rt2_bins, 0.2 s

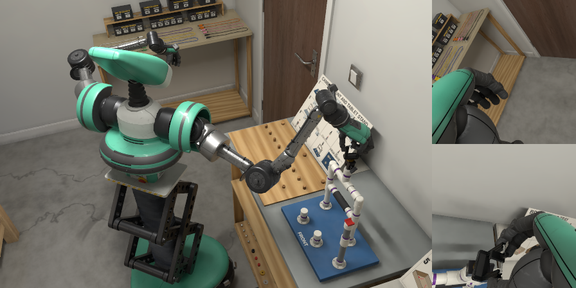R 101 -752 422, 6 0 -100, 19 -98 1, 38, tips 14 18 124, 24 75 126, 6 68 124, -10 41 61, -21 40 55. L 533 157 308, 0 0 -100, -100 1 0, 60, tips 15 -9 124, 21 -84 125, 4 -84 125, -13 -85 122, -28 -87 109. Base. Camera -902 -783 1298, 66 35 -66, 41 -91 -7

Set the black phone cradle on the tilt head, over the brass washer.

0 128 130 128 128 128 80 193 128 125 128 128 129 128 128 129 128 128 129 128 128 128 127 128 128 128 128 128 128 95 128 128 128 128 128 128 128 128 128 128 128 128 128 128 128 128 128 128
